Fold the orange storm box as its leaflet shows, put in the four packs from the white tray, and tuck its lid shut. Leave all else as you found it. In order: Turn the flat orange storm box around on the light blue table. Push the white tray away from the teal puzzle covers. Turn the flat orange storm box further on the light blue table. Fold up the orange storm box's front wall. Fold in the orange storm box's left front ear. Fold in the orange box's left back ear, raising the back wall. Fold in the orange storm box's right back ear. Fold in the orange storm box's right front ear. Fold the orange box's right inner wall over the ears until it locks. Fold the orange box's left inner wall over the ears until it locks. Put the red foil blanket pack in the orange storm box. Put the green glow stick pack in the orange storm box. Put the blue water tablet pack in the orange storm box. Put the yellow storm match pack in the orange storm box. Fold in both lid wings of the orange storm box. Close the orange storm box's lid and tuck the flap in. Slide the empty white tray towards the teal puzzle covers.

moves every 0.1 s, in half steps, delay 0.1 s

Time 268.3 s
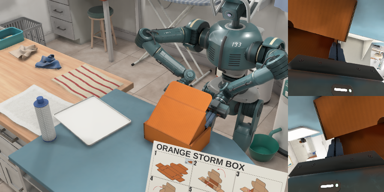C534 R515743587439538430574494433007e494683660 L559743550442538428580507440002e630670551

R503500499
hold
hold
R503500503503500499500
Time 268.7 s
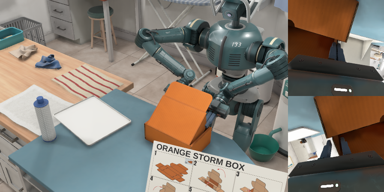C534 R515743587440539430573493432030e494683660 L560743550442538428580507440002e630671551

R515490521507500494500
R522478540511498489500
R505476544510490487500
R477482538504480484500e468474610
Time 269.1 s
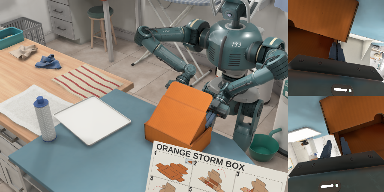C534 R518740593443546432574492433030e493681663 L560743550442538428580507440002e630671551

R454488532501472483500e466492653
R443488526499468482540e473522676
R441490510497466481540e488536660
R443490491495464481540
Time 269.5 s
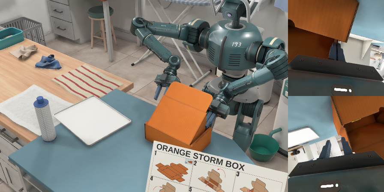C534 R509737599464552423584483449039e487680692 L560743550442538428580507440002e630671551

R451494468495464481540
R457496453498464480540
R459498443498464480539e508444462
R460492442495466481500
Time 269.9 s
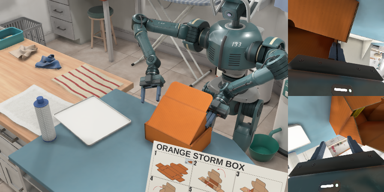C534 R498736592493553416591469472075e487681707 L560743550442538428580507440002e630671551

R466488453493474486500e516430431
R478492469496482490500e508472456
R490504483501486492500e500500474
R490504483501488492500
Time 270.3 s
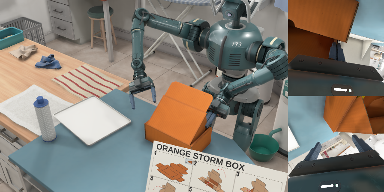C534 R492735583513551415591459489100e490669695 L560743550442538428580507440002e630671551

R491502481499488493500
R493500471498484490500
R496502457497476486500
R509502447497468481500
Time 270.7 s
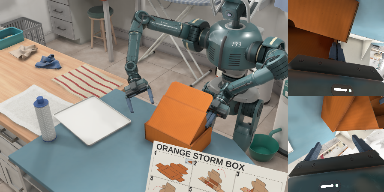C534 R490735578525549416588453500100e490670689 L560743550442538428580507440002e630671551

R527504446498466480500
R540506447498466480500
R548508449495466481500
R550508449495466481500
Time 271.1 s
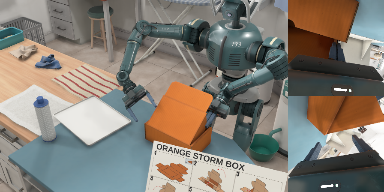C534 R496736567552542425578441521100e491677671 L560743550442538428580507440002e630671551

R552508450495466481500
R546510463496472483500
R537518485498480488500
R520516500501490494500
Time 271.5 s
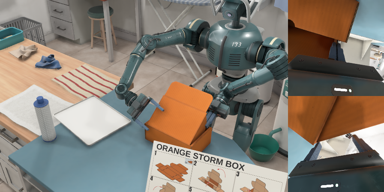C534 R506738558572532439563433539100e497689654 L560743550442538428580507440002e630671551

R507510503
hold
hold
hold
L501504498501500498523
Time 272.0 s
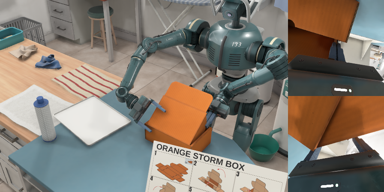C534 R508740559574531441561432541100e498692652 L560743550442538428580507440002e630671551

hold
hold
hold
hold
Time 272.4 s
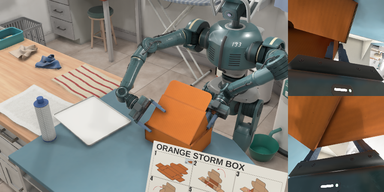C534 R508740559574531441561432541100e498692652 L560744550443539428580507440021e630671551

hold
L510494513
L526482535
L530474547503502493500e505472509
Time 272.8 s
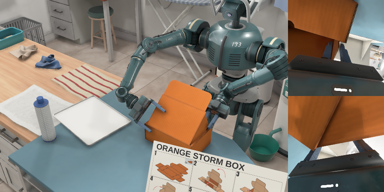C534 R507740559574531441561432540100e498692652 L560743551443539428580507440025e630671551

L520472541510506481500e517452516
L506472531514510471500
L500472526517510466500e543454512
L496472524517512466500e542464509
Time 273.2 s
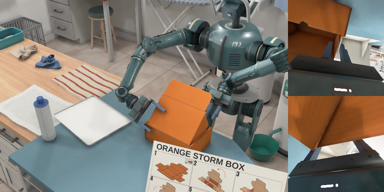C534 R507740559574531441561432540100e498692652 L565738559445550433578501437025e634662554

L494470525519512467500e531464515
L491470527519514467500e519458521
L488476528516516468500e508464523
L486478527511520470475
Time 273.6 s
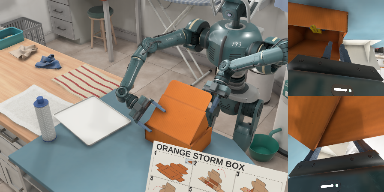C534 R508740559574531441561432540100e498692652 L564731565455570445571491430025e640654557

L486482529508526471500
L486484529507530473500
L483486530507530473500
L483486530506530475500
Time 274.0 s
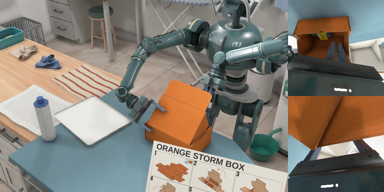C534 R508740559574531441561432540100e498692652 L560727570462582457555483418004e640650560

L480488531506530475500
L480488531506530475500
L481488529507530473500
L483486530506530475500
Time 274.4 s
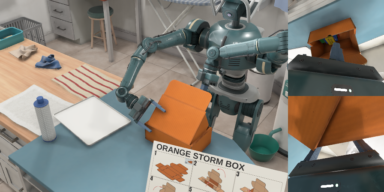C534 R508740559574531441561432540100e498692652 L556724577471590469532479408000e635649562

L481484529506530475500
L479482528508530475500
L477482527511532479500
L478480526513534484500
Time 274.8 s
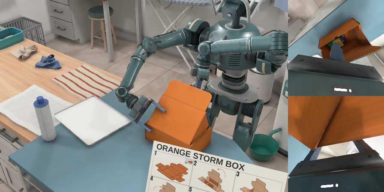C534 R508740559574531441561432541100e498692652 L552721583483596479507480402000e628650563

L478478526515534485500
L476476525515534485500
L476478525515532485500
L475478524515532485500
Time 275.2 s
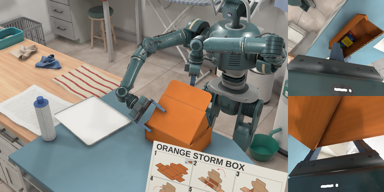C534 R508740559574531441561432540100e498692652 L548716588491599493481492402000e621654563

L475476524515532485500
L475478524515534485500
L474482521517534486500
L471486516516534487500
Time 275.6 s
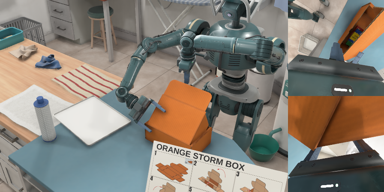C534 R508740559574531441561432540100e498692652 L542711593503600505458506409000e612658566

L469488513517534490500
L475494509514526493500
L488498503508512497500
hold
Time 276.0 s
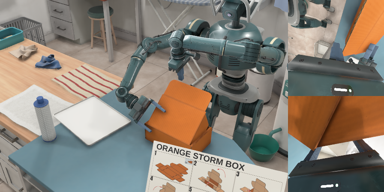C534 R507740559574531441561432540100e498692652 L536709596513598516440520423000e602663571

hold
hold
R506500502503504497500 L501488492500504500500
R512498503506508496500 L503480482500506500500
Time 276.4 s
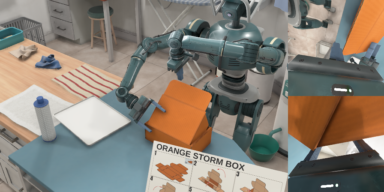C534 R508740559574531441561432541100e498692652 L536709596513598516439521424000e602663571

R510498502503508497500 L497504477499504502500
L488536477e494512498
L491544490
L501536503
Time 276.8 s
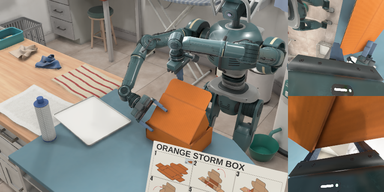C534 R509740559572531438561429536100e497690655 L536710592513598516437521426000e602664571

L508540506497500503500
L508548508493500506500
L505558504488498508500
L502568501485498511500
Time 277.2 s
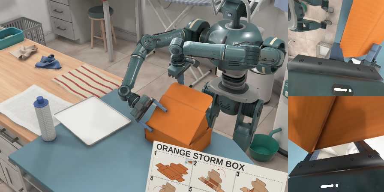C534 R509740559572531437562430536101e497690654 L537717595512598514436519426000e603665568

L496572494483500514500
L490566487482500516500
L484558480480498516500
L480554474480498517500
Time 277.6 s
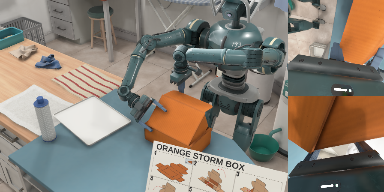C534 R509740559572531437562430536101e497690654 L537730595503600504435505424000e605667566

L476554470480500517500
L472552464482500516500
L464536457486498512500
L462518456493498506500
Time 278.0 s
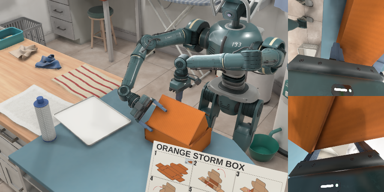C534 R509740559572531437561429536101e497690655 L533742590492599490435487425000e604670565

R504506506495494507500 L476506470
R507512509487492514500 L493500491
R512518514481488518500 L498500495499500502500
R512524518481486520496
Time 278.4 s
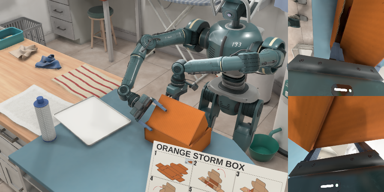C534 R508739559571530436563433539100e496689655 L529745585489599487436483425000e602672566

R512530518482484523500 L495494491497500503500
R510534517481486524500 L495492491493500506500
R506522511476486525500 L505490504490500509500
R506520511479488524500 L512490514489498511500e508470506
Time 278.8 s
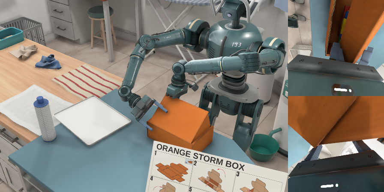C534 R510741561572529437567447552096e495691657 L528745584487598484436480426000e603671566

R502520510487492516500 L521486522497498503500
L525476528506500496500
L523458516510500491500
L518442499513500490500
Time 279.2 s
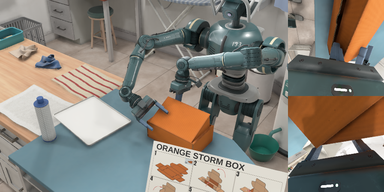C534 R510742562572529437569458560096e494692658 L532742589485597482437476426000e605667566

L513442479514500488500
R502506501500498504500 L510450465514500488500
L509470447514500488500
L510488437514500488500
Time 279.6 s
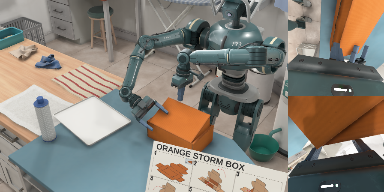C534 R510743562572530438569459560096e494692658 L535731585492599491435488425000e609665564

L509500439511500489500
L505502452508500492500
L503502473504500495500
hold
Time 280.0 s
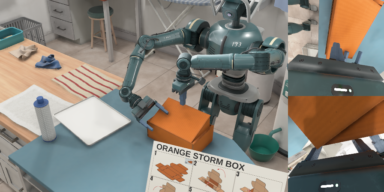C534 R510743562572530438569459560096e494692658 L537729573499600499435499424000e611668561

hold
hold
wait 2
L498498499
hold
